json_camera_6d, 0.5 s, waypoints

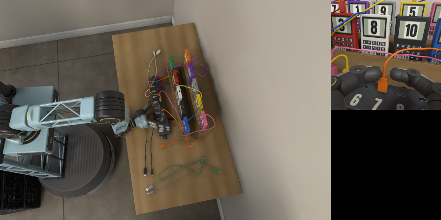R -18 2 1433, 92 -38 11, 40 85 -34, 13, tips 0 -19 158, 30 120 161, 0 17 160, -30 115 165. Base. Camera 1420, 0 -35 -94
{"arm": {"position": [-0.018, 0.002, 1.433], "rotation": [-0.034, -0.351, -0.936, 0.399, 0.854, -0.335], "gripper": 0.013, "thumb": [0.000, -0.019, 0.158], "index": [0.030, 0.120, 0.161], "middle": [0.000, 0.017, 0.160], "ring": [-0.030, 0.115, 0.165]}, "base": [0.000, 0.000, 0.000]}

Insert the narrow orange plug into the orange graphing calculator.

{"arm": {"position": [-0.066, 0.025, 1.414], "rotation": [0.012, -0.358, -0.933, 0.382, 0.864, -0.327], "gripper": 0.017, "thumb": [0.000, -0.022, 0.158], "index": [0.030, 0.125, 0.157], "middle": [0.000, 0.019, 0.161], "ring": [-0.030, 0.125, 0.157]}, "base": [0.000, 0.000, 0.001]}
